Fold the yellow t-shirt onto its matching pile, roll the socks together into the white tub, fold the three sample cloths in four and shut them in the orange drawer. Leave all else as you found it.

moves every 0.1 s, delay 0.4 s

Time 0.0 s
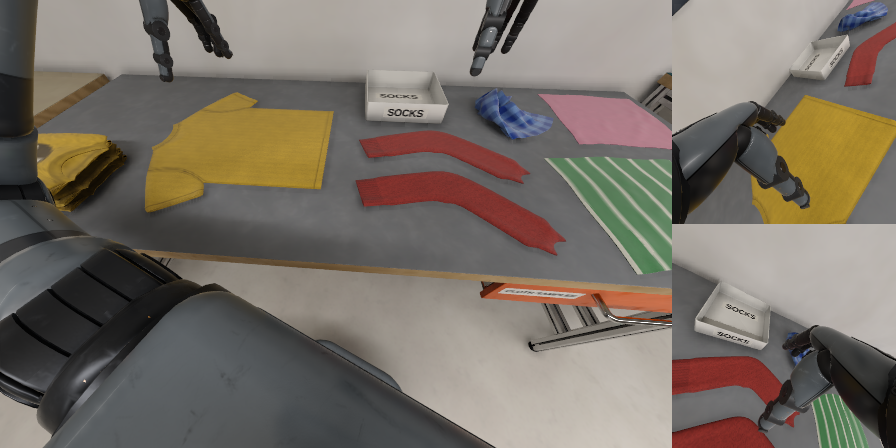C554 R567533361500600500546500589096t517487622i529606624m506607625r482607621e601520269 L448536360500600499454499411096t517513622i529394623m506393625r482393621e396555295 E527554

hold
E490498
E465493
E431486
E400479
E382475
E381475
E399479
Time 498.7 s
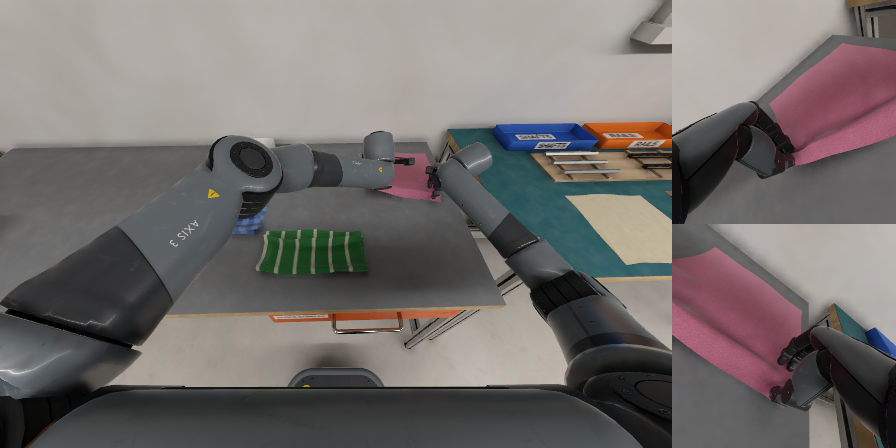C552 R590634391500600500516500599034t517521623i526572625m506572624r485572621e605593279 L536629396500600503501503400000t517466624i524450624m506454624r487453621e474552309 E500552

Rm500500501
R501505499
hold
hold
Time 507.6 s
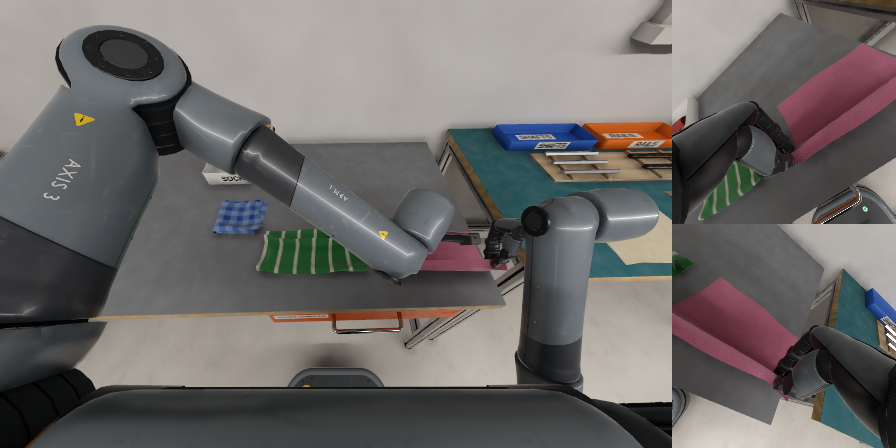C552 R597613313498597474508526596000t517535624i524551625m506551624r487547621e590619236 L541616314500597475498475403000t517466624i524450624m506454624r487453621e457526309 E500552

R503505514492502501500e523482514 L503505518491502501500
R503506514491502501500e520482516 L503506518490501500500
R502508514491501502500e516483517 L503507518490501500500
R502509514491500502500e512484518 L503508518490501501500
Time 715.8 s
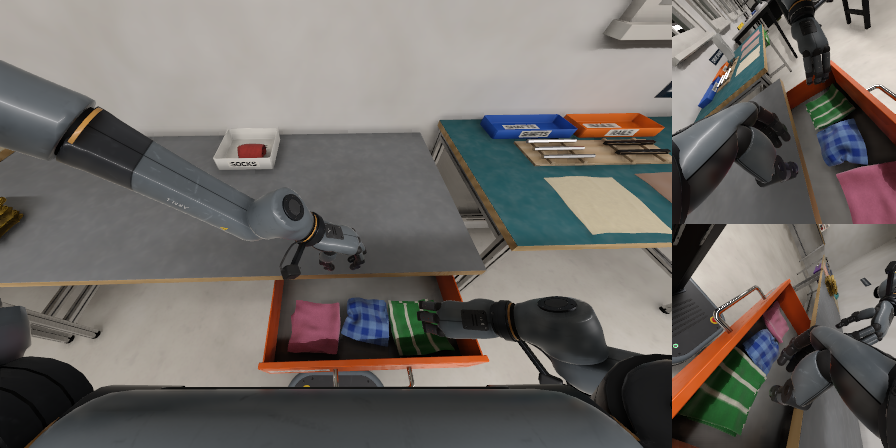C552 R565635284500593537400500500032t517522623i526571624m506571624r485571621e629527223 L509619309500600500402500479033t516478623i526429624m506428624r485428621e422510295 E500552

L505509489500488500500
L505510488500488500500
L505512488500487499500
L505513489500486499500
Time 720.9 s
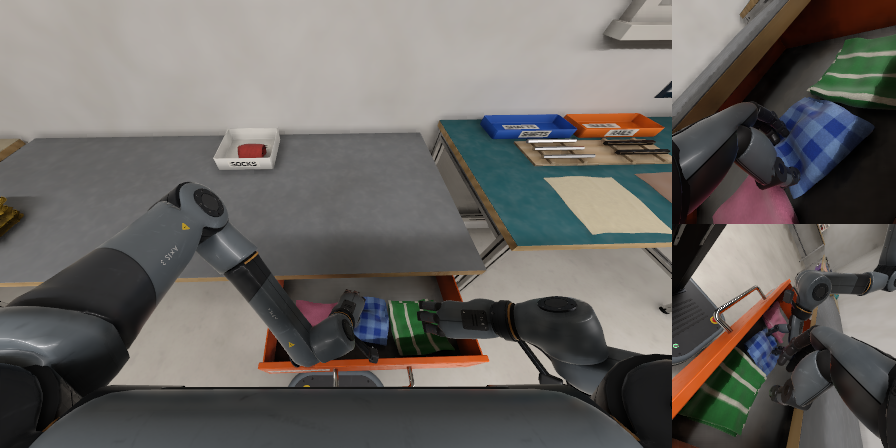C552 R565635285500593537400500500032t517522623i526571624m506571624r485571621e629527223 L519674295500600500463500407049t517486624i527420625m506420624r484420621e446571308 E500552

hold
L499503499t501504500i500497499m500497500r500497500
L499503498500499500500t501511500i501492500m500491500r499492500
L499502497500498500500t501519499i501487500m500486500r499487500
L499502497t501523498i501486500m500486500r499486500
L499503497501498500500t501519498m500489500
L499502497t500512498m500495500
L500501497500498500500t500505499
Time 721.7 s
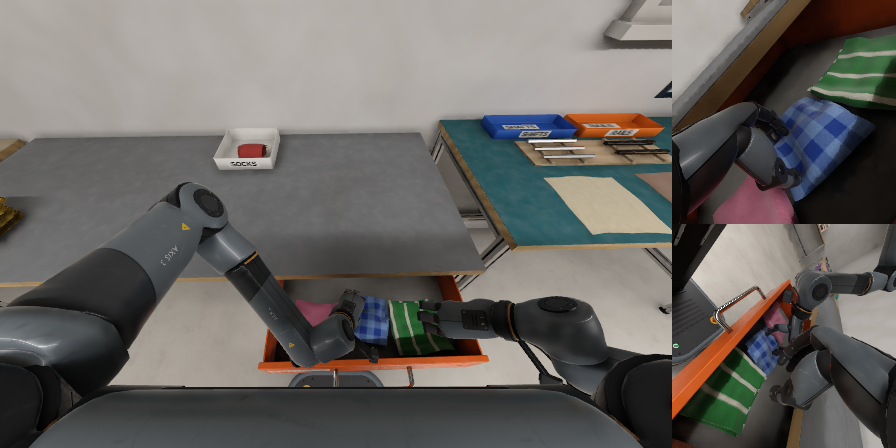C552 R565635284500593537400500500032t517522623i526571624m506571624r485571621e629527223 L519674295500600500464500407061t517492624i527415625m506414625r484414621e446572308 E500552

L500501497t500497501i500501500r500501500
L500501498500498499500t499487503i500504500m500502500r501506500
L500502497t499480504i500507501m500504500
L499502498501498500500t500478504i499508501m500505500
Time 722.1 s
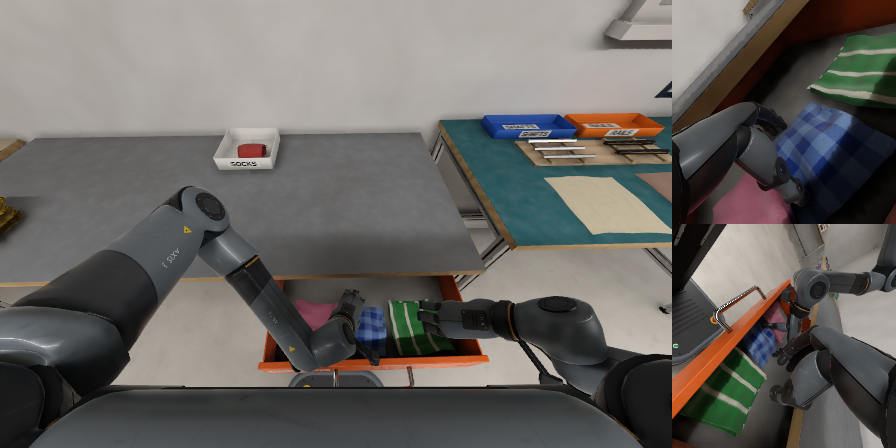C552 R565635284500593537400500500032t517522623i526571624m506571624r485571621e629527223 L518674294500600500466500406095t518514621i528403625m506402625r483403621e446573307 E500552

L499503498t501484502i500505501r500503500
L499503499501498500500t501491501i500501500
L499503499t502496500i500498499
L499503499t502499500r500502500
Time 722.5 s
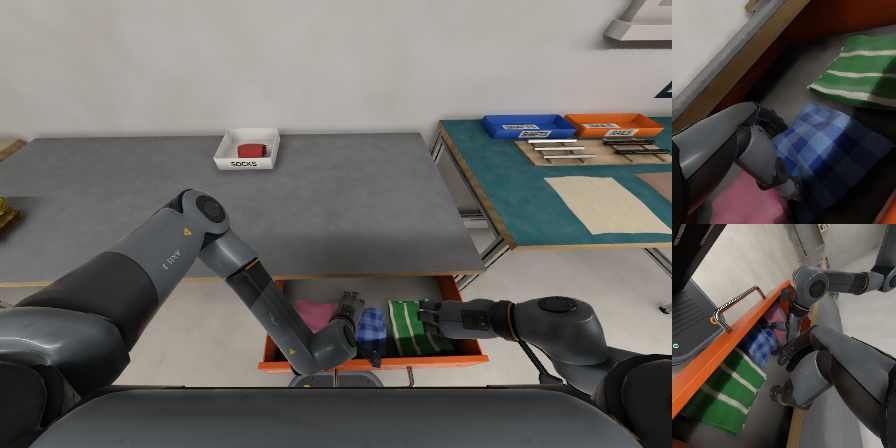C552 R565635285500593537400500500032t517522623i526571624m506571624r485571621e629527223 L519674292500600499468499405083t516506624i528408625m506405625r483408621e446574307 E500552

L499503499502499500500
Lt502499500r500502500
Lt502500500i500499500
hold
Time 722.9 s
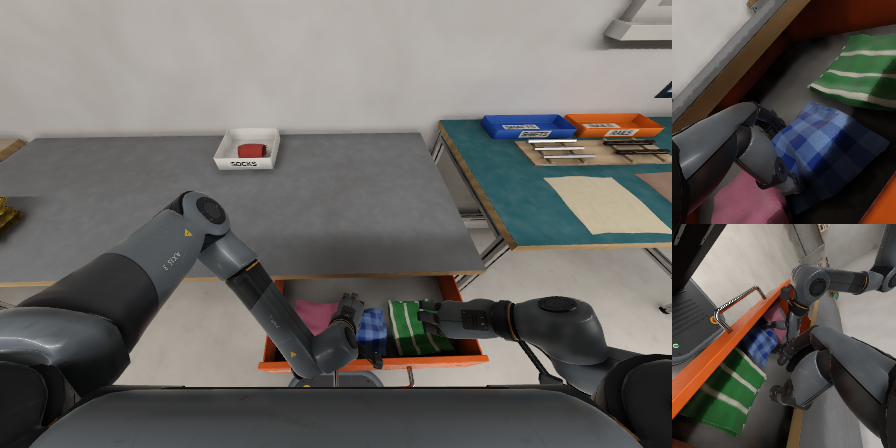C552 R565635284500593537400500500032t517522623i526571624m506571624r485571621e629527223 L518674292500600499470499404074t515499624i527410625m506407625r484410621e446575307 E500552

Lr500501500
hold
Lt502500500
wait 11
L500496501t501500500
L500489503
L501483504501500499500
L501479503e497485505
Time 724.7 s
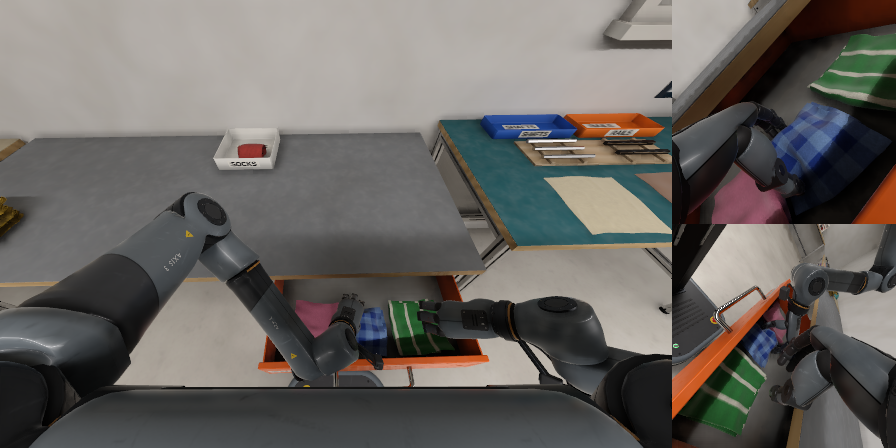C552 R565635284500593537400500500032t517522623i526571624m506571624r485571621e629527223 L518674291500600500471500404076t516501624i528409625m506407625r484413621e446576306 E500552

L501479502500501500500t500503500i501494500m500496500r499490500
L502480502500503500500
L502481501500505500500m500496500
L502481501500506500500
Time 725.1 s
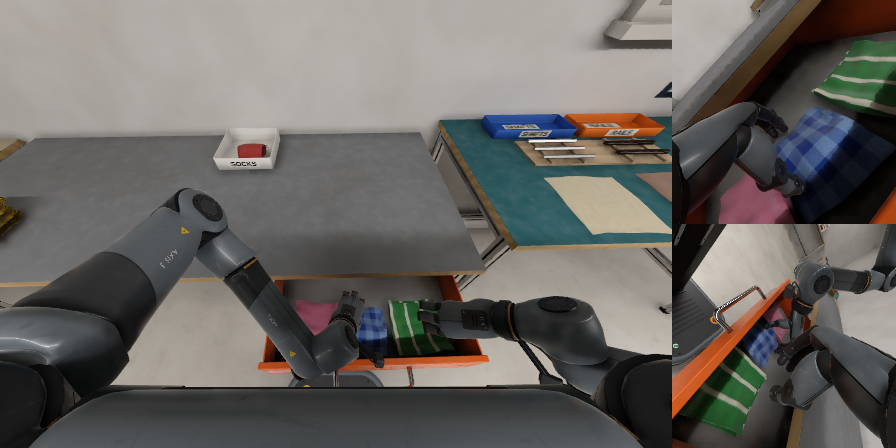C552 R565635284500593537400500500032t517522623i526571624m506571624r485571621e629527223 L518670292500600500471500404076t516501624i528409625m506407625r484413621e445573307 E500552

L502484500500507500500e499482504
L501488500500506500500
L500493500
L500497500500501500500
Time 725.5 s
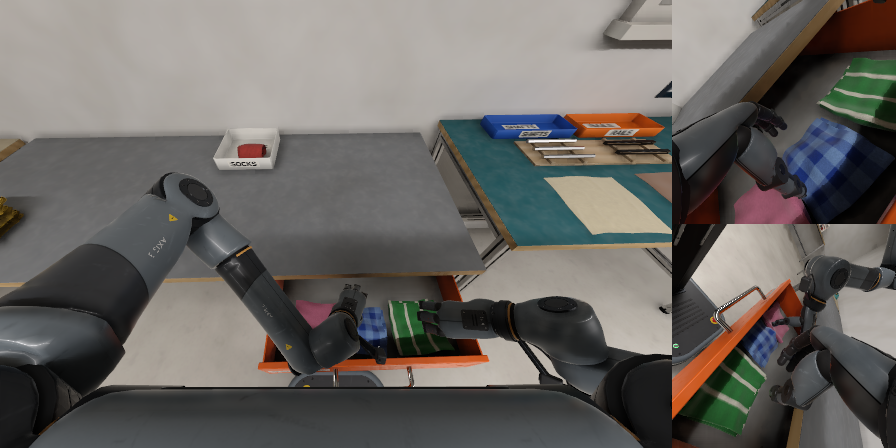C552 R565635284500593537400500500032t517522623i526571624m506571624r485571621e629527223 L519661293500600500467501406084t516504624i528403625m506403625r483403621e443567309 E500552

hold
hold
L501497500500504500500t501498500i500502500m500503500r500502500
L501494501500507500500t501492500i499508500m500508500r501508500
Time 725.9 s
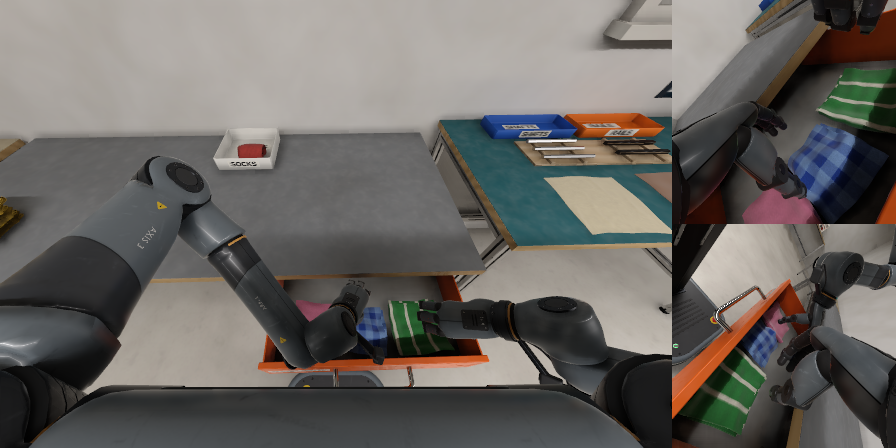C552 R565635284500593537400500500032t517522623i526571624m506571624r485571621e629527223 L520656293501600500460501408085t516504624i528403625m506402625r483403621e442561310 E500552

L501492501500510500500t500489500i499511500m500512500r501511500
L501491501500512501500t500489500i499511500m500512500r501511500
L502490501500513501500t500489500i499511500m500512500r501511500e497479502
L502489501500514500500t500490500i499511500m500512500r501512500e497478501
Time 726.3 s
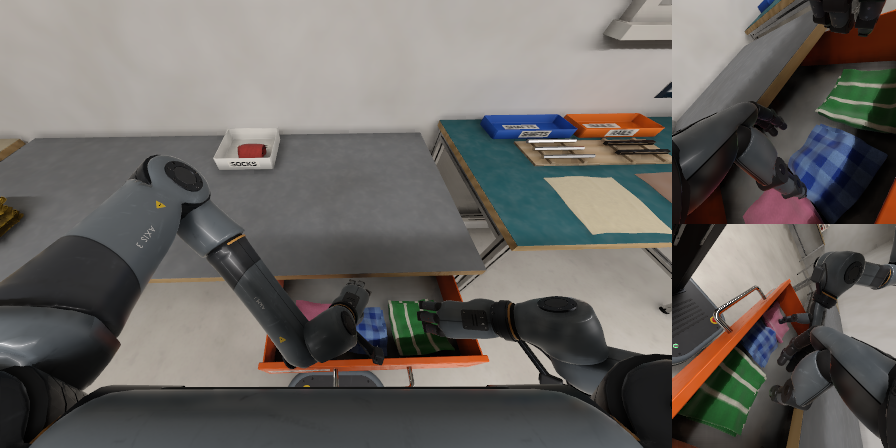C552 R565635284500593537400500500032t517522623i526571624m506571624r485571621e629527223 L520655293501600500458501409083t516503624i528404625m506403625r483403621e442560310 E500552

L502490501500515500500t500490500i499511500m500511500r501512500
L502491502500515500500t500491500i500505500m500505500r500505500
L502493502500516500500t500501500m500501500r500504500
L502495502500517500500t500497499i500505499m500503499
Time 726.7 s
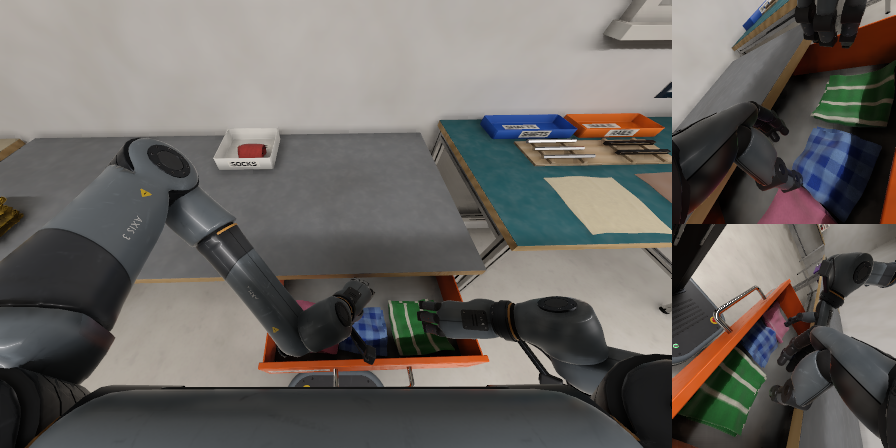C552 R565635284500593537400500500032t517522623i526571624m506571624r485571621e629527223 L520651294500600500443500418056t517490624i527417625m506418625r484417621e441553311 E500552

L503497502500517500500t500499500i500503500m500502500e498485499
L503499502500517500500t500497500i500502500m500501500
L503499502499517501500t500492499i500504500m500502500
L502500502499517501500t500499500i500501500m500501500
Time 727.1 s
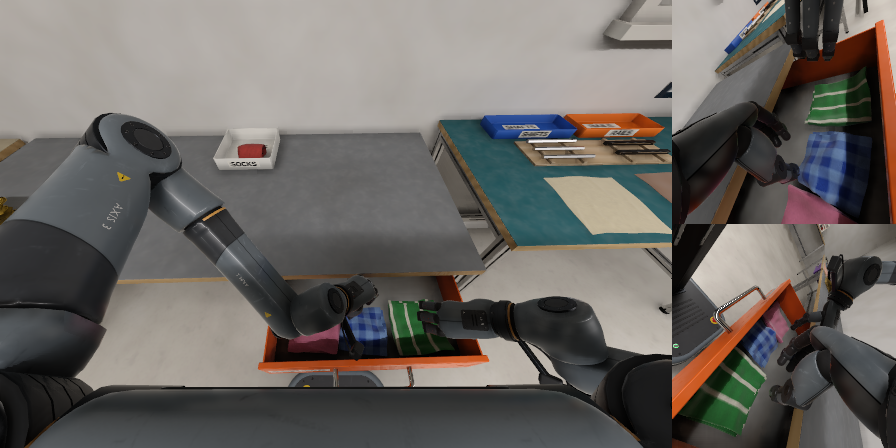C552 R565635284500593537400500500032t517522623i526571624m506571624r485571621e629527223 L521647294500600501426501433038t517481624i526426625m506427625r485427621e438545311 E500552

L502500502500516500500t500499500i500499500
L502500503500515500500t500502500m500499500
L502500503500515500500
L502500502500515500500
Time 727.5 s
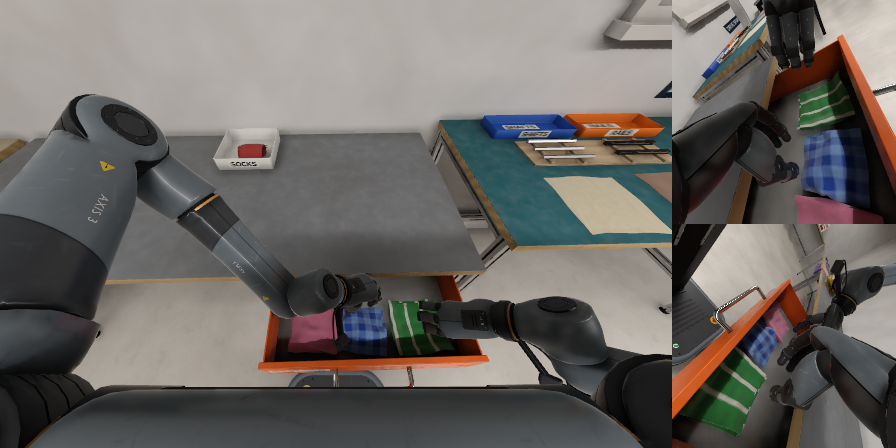C552 R565635284500593537400500500032t517522623i526571624m506571624r485571621e629527223 L522647295500600500411500455032t517478623i526430625m506429624r485429621e437540310 E500552

L502500502500513500500
L502499502500512500500
L502499501500510500500
L502500501500508500500
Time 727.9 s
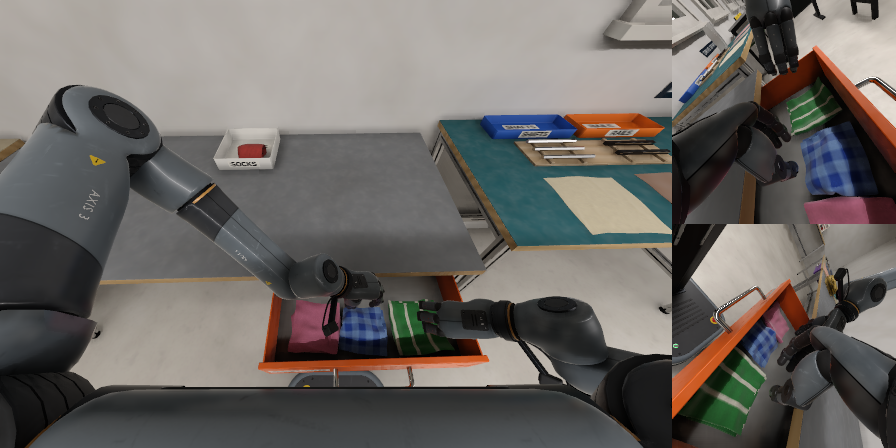C552 R565635284500593537400500500032t517522623i526571624m506571624r485571621e629527223 L523647296500600500403500477031t517477623i526430625m506429624r485429621e436538310 E500552

L501500501500505500500
hold
hold
hold
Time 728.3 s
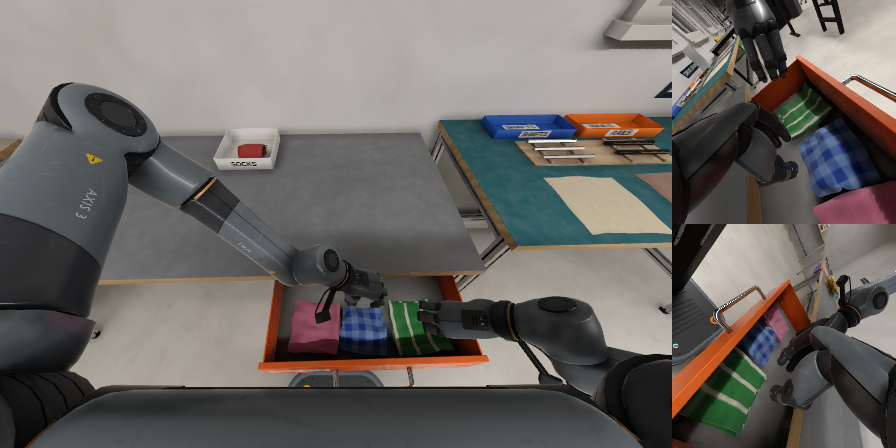C552 R565635284500593537400500500032t517522623i526571624m506571624r485571621e629527223 L524647297500600501400500495032t517478623i526429625m506429624r485429621e437537310 E500552

R495501497497500500500t500499500i500501500m500502500r500502500 L500501501t500501500i500498500m500499500r500498500
R489503494493500500500 L501501502499500500500
R484504493491500500500 L502502503m500499500
R481506493490500500500t500499500 L502503503
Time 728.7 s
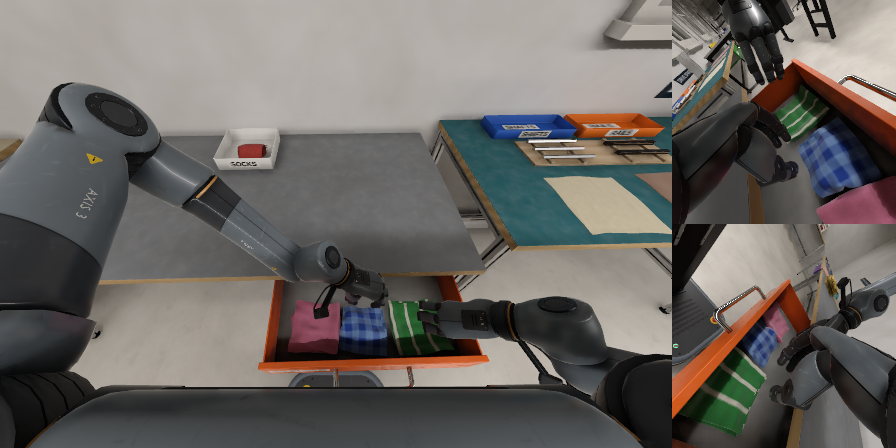C552 R565635284500593537400500500032t517522623i526571624m506571624r485571621e629527223 L524647297500600501400500500032t517478623i526429625m506429624r485429621e437537310 E500552

R478508492489500500500 L502505502
R476510492488500500500 L503506502
R472512493488500500500 L504508501
R469514495488500500500 L504511500
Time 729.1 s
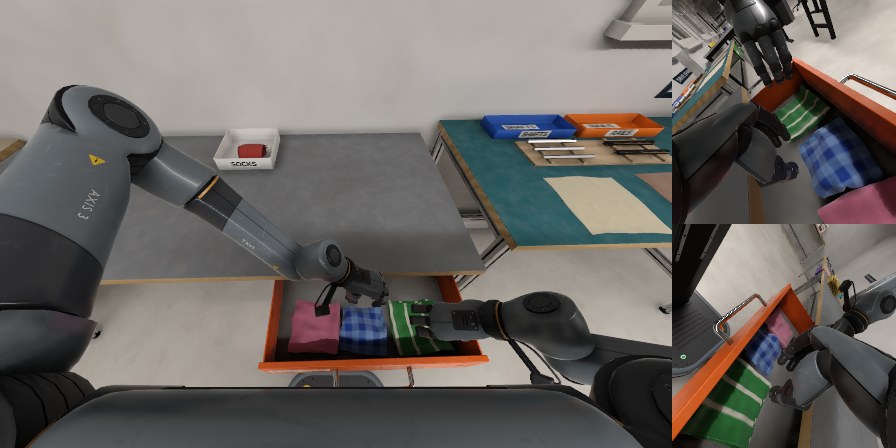C552 R560637282500596528400500500034t517522623i526572624m506573624r485573621e631528229 L525647298500600500400500500034t517478623i526428625m506428624r485427621e437538310 E500552

R468516496489500500500e493525555 L505514501
R469519496491500500500e488522556 L505516501
R475522498494501500500e485520549 L505518500
R481524499 L504519499500499500500
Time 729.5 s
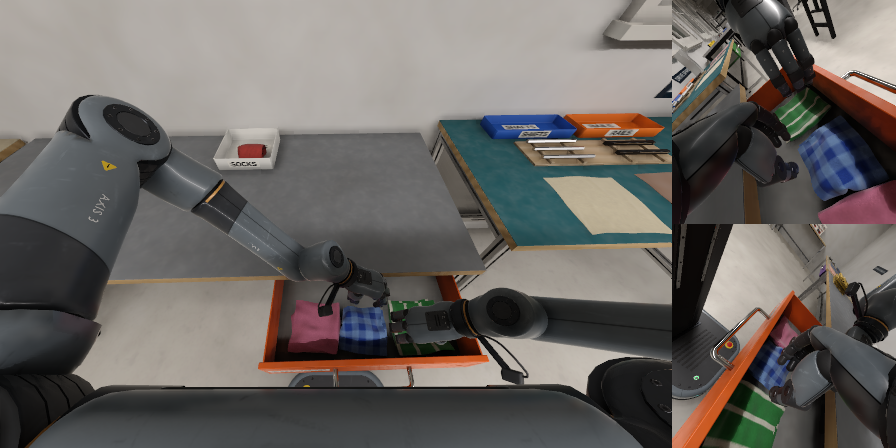C552 R549642278500599512400500499035t517521623i526572624m506573624r485573621e633535245 L526650299500600500400500500034t517478623i526427625m506428624r485427621e438541311 E500552

R485527499 L504520499
R488528499 L504520499
R492527499 L503519499
R495523499 L502516499
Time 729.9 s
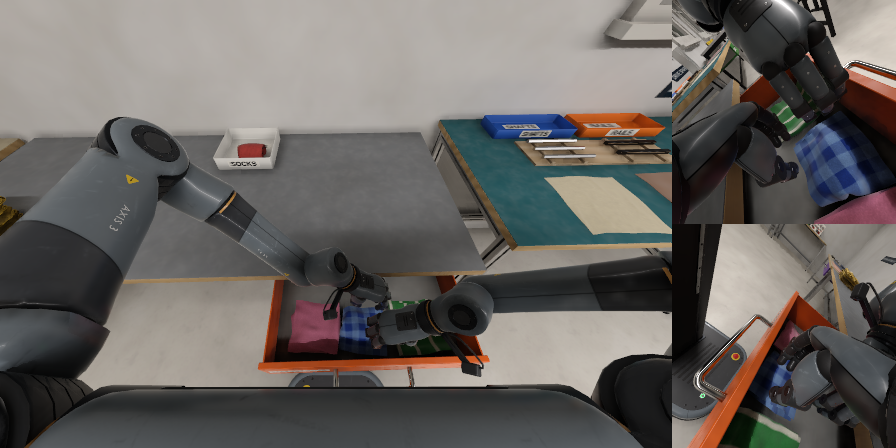C552 R538651276500600501400500500035t517521623i526572624m506573624r485573621e628545268 L528658299500600500400500500034t517478623i526427625m506428624r485427621e440547311 E500552

R497513499 L501510499
R499504500
hold
hold
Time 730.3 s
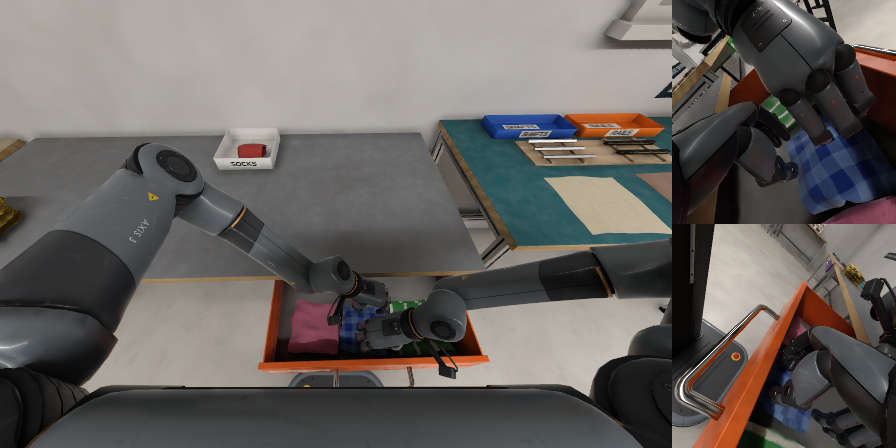C552 R533663276500600500400500500035t517521623i526572624m506573624r485573621e623556278 L530666298500600499400500499034t517478623i526427625m506428624r485427621e442556311 E500552

hold
hold
R501500500
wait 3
R500503500 L501502500
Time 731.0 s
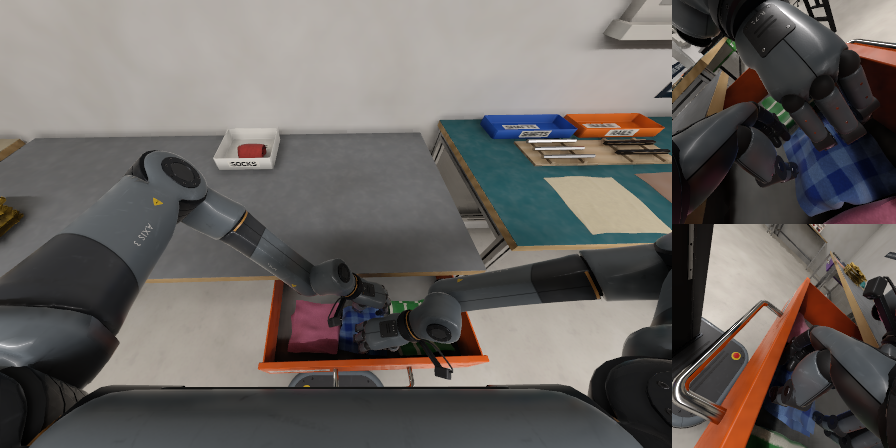C552 R532665276500600500400500500035t517521623i526572624m506573624r485573621e622559279 L530668298500600500400500499034t517478623i526427625m506428624r485427621e442559310 E500552

R500506500 L501505500
R500507500499499500500e498506501 L501507499
R500508500 L501508500
R500508500 L501507499
R500506499 L501506499500501499500
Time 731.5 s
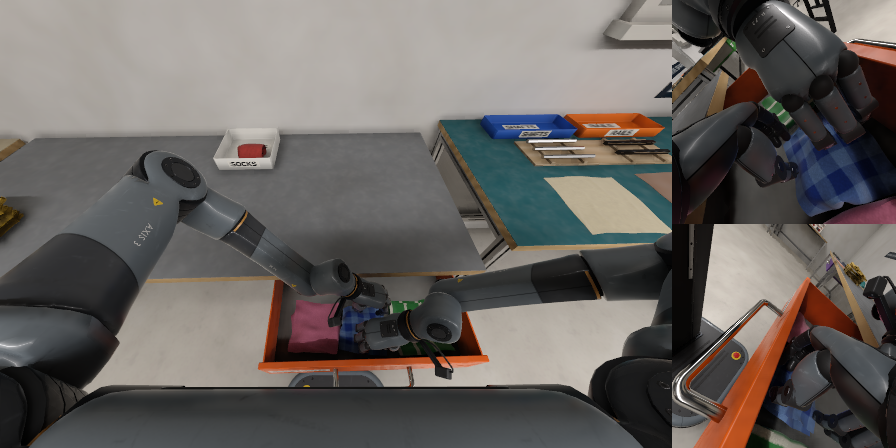C552 R533665276500600501400500500035t517521623i526572624m506573624r485573621e622559279 L530668298500600500400500499034t517478623i526427625m506428624r485427621e442559311 E500552

R501504500
hold
R500500500
hold
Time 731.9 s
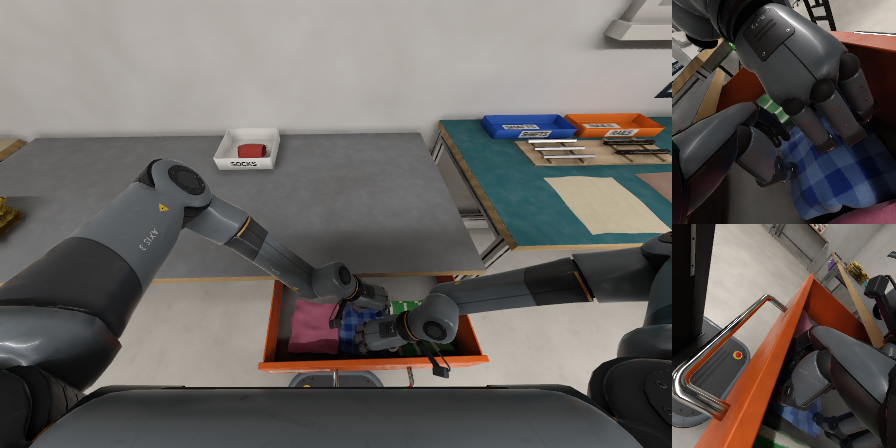C552 R533669276500600500400500499035t517521623i526572624m506573624r485573621e621562280 L531671298500600500400500499034t517478623i526427625m506428624r485427621e443562310 E500552

hold
hold
R500501500 L500501500
R500503500 L500503500
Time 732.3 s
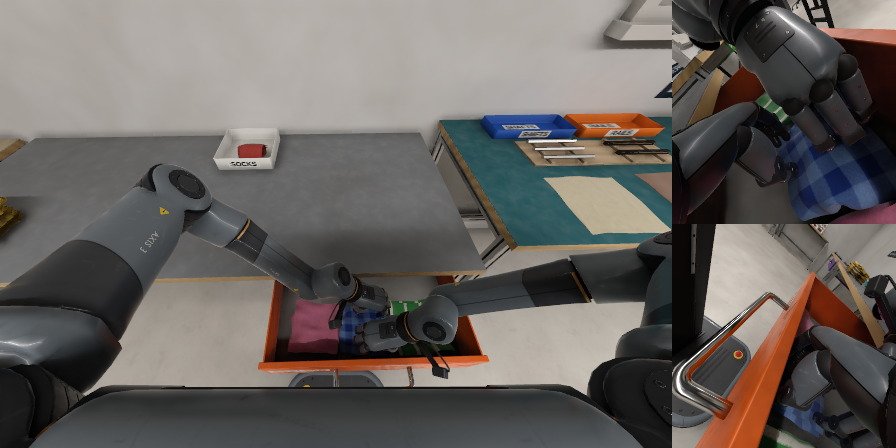C552 R533670276500600500400500499035t517521623i526572624m506573624r485573621e621562280 L531672298501600500400501500034t517478623i526427625m506428624r485427621e442564310 E500552

R500503500 L500505500
R500503500 L500506500
R500503500 L500506500
L500506500
R500502500
L499504500t500500501
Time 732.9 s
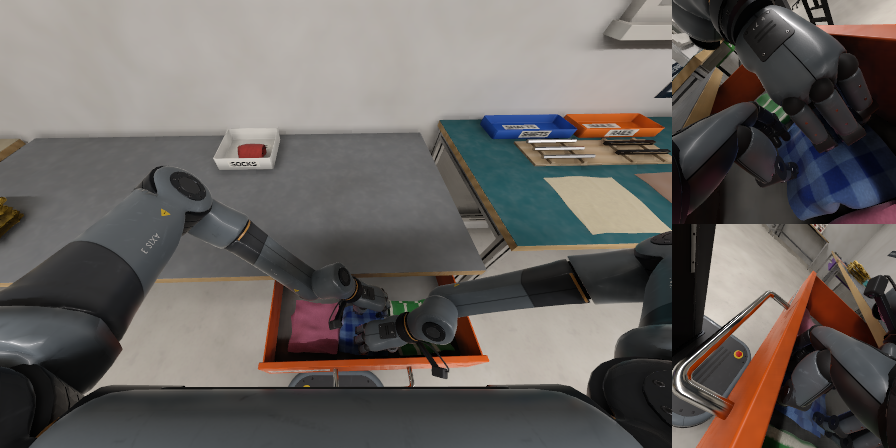C552 R533671276500600500400500499035t517521623i526572624m506573624r485573621e620563280 L531673298501600500400501500034t517478623i526427625m506428624r485427621e442565309 E500552

hold
R500501501 L499503500
R500502500r500499501
L499503500i500499500
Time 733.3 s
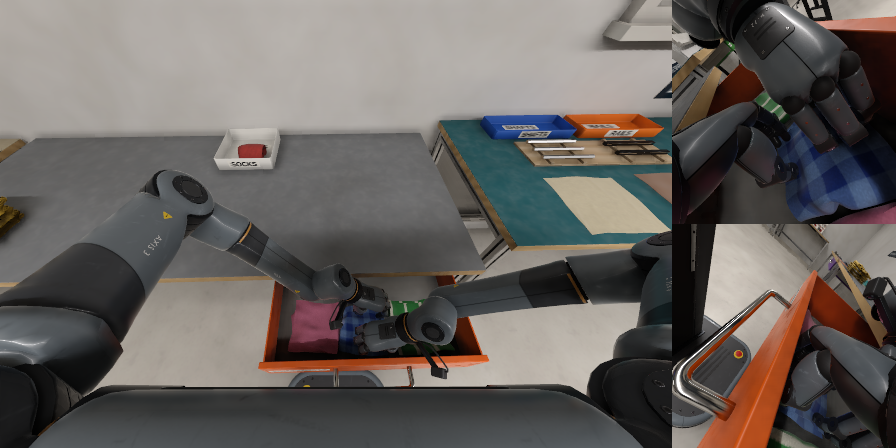C552 R533672276500600500400500499035t517521623i526572624m506573624r485573621e620564281 L531674298501600500400501500035t517479623i526428624m506428624r485427621e442566309 E500552

hold
R500501500 L499502500
hold
hold
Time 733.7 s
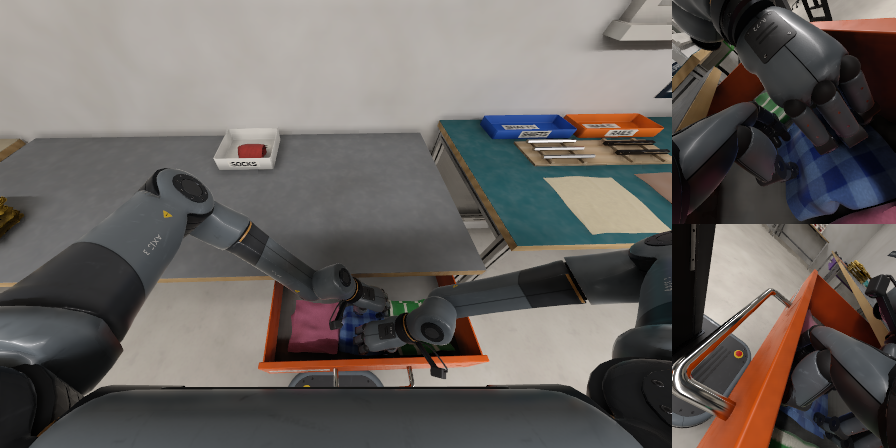C552 R533672276500600500400500499035t517521623i526572624m506573624r485573621e620564280 L531674298500600500400500500034t517479624i526428625m506428624r485427621e442566309 E500552

Rr500501500
Rr500501499
Li500499501
R500501500t500504500i500496500m500496500r500495500 Lt500494500i500504500m500505500r501506500
R500502500r500496500 Li500505500
Rt500504500i500496500m500496500r500496500 L500503500t500494500i499506500m500505500r501506500
Rt500504500i500496500m500496500r500495500 Lt500495500i500505500m500505500r501506500
Ri500496500m500496500 Lt500495500i499506500m500505500r501506500
